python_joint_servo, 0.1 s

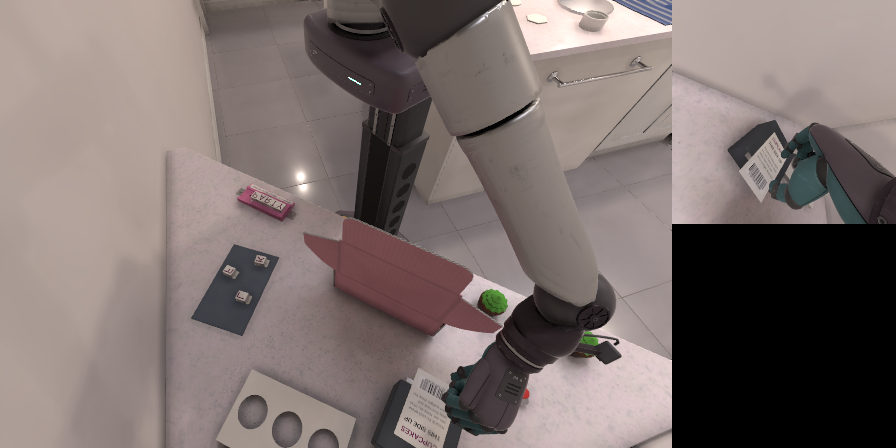R joints -57 80 33 66 86 -58 -93, 330 553 141, 16 -32 -93, 82 57 -5, 22, tips 15 21 124, 15 72 126, 7 43 74, -10 40 66, -21 39 60. Torso joints 930. Base. Camera 513 475 693, -36 -44 -82, -78 63 1
arm.servo_j([-0.989, 1.394, 0.568, 1.146, 1.496, -1.019, -1.625])
arm.gripper.move(0.022)
arm.move_thumb(0.015, 0.021, 0.124)
arm.move_index(0.015, 0.072, 0.126)
arm.move_middle(0.007, 0.043, 0.074)
arm.move_ring(-0.010, 0.040, 0.066)
arm.move_little(-0.021, 0.039, 0.060)
torso.move(0.930)
base.move(0.000, 0.000, 0.000)

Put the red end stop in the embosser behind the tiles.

arm.servo_j([-1.130, 1.467, 0.554, 1.039, 1.429, -1.018, -1.698])
arm.move_little(-0.021, 0.040, 0.059)
